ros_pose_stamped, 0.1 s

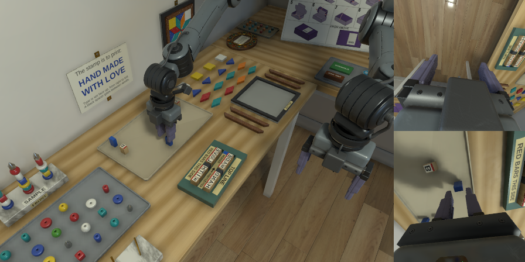R 328 -219 62, 1 0 -100, 0 100 0, 30. L 330 240 216, 0 0 -100, 0 -100 0, 94. Base. Camera 778 247 725, -56 -43 -71, -60 80 -1
right_pose: {position: {x: 0.3280, y: -0.2190, z: 0.0624}, orientation: {x: 0.002, y: 1.000, z: -0.001, w: 0.004}}
right_gripper: {position: 0.0298}
left_pose: {position: {x: 0.3298, y: 0.2402, z: 0.2157}, orientation: {x: -1.000, y: 0.000, z: 0.000, w: 0.000}}
left_gripper: {position: 0.0940}
base: {forward: 0.0000, left: 0.0000, turn_left: 0.000}

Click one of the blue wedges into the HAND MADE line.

right_pose: {position: {x: 0.3279, y: -0.2191, z: 0.0495}, orientation: {x: -0.002, y: 1.000, z: 0.001, w: 0.002}}
left_pose: {position: {x: 0.3296, y: 0.2400, z: 0.2156}, orientation: {x: -1.000, y: 0.000, z: 0.000, w: 0.000}}
base: {forward: -0.0002, left: -0.0001, turn_left: 0.000}
